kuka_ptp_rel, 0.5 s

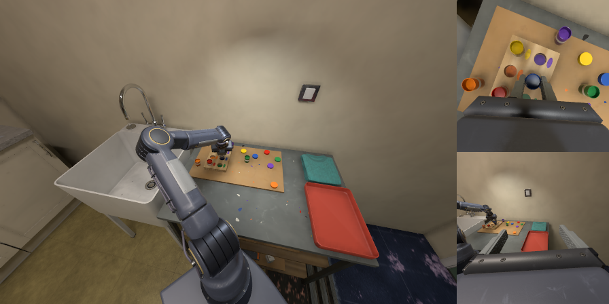R joints 8 -17 -33 111 59 88 69, 335 -287 1225, 57 81 -10, 82 -57 5, 110. L joints 97 41 69 94 96 -52 59, 361 645 881, 21 37 -90, 87 -49 0, 31. Torso joints 487. Base. Head 56 43. Camera 18 70 1507, 41 61 -68, 83 -56 0

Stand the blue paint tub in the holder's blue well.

R: PTP_REL {A1 -0.02, A2 -0.10, A3 0.16, A4 -0.17, A5 -0.01, A6 -0.03, A7 0.31}
L: PTP_REL {A1 -1.25, A2 3.29, A3 -2.02, A4 -0.01, A5 -4.36, A6 1.01, A7 2.47}
L: GRIP(27.3)
SET_torso({t1 -1.4})
